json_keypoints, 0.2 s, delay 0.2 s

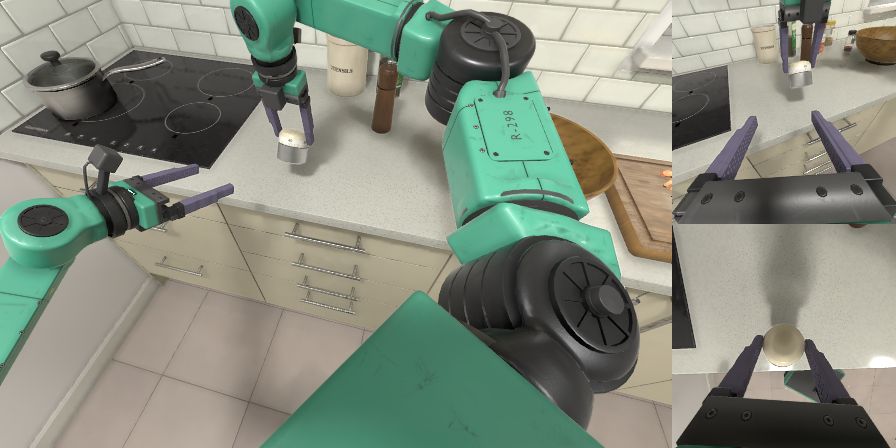R 540 -327 1027, 9 -16 -98, -89 -45 -1, 61. L 539 -135 1026, 22 -90 -37, -97 -24 0, 80. Camera 110 -51 1394, 44 -40 -80, -67 -74 0
{"right": {"points": [528.9, -307.2, 1145.0, 576.1, -308.5, 1027.6, 504.0, -344.5, 1026.7]}, "left": {"points": [512.2, -26.6, 1070.3, 490.5, -146.7, 1025.7, 587.4, -122.7, 1025.5]}}

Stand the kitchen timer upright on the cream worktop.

{"right": {"points": [529.2, -295.6, 1134.7, 586.3, -296.4, 1023.4, 533.4, -343.1, 1019.1]}, "left": {"points": [511.9, -26.8, 1070.4, 490.2, -146.9, 1025.7, 587.2, -122.8, 1025.6]}}
